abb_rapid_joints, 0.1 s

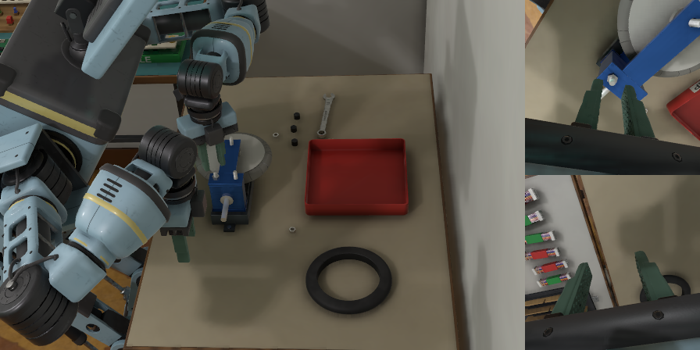R joints 143 76 -82 129 -67 108 -123, 357 -340 235, -1 0 -100, 0 100 0, 52. L joints 127 8 -82 113 -81 96 -135, 354 -33 157, 0 0 -100, 87 50 0, 24. Torso joints 341. Base. Camera 679 -1379 1322, -12 74 -66, 99 9 -9
T_ROB_R: MoveAbsJ [142.7,75.6,-82.4,128.6,-67.2,108.3,-122.9], vmax, fine, tool0;
T_ROB_R: g_MoveTo 52.3;
T_ROB_L: MoveAbsJ [127.3,8.1,-82.2,112.6,-81.4,95.6,-134.7], vmax, fine, tool0;
T_ROB_L: g_MoveTo 23.8;
Set_torso [341.4];
Set_base [0.0,0.0,0.0];

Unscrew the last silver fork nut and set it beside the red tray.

T_ROB_L: MoveAbsJ [125.6,8.2,-83.8,113.2,-83.6,94.5,-134.4], vmax, fine, tool0;
Set_base [0.1,0.1,0.0];
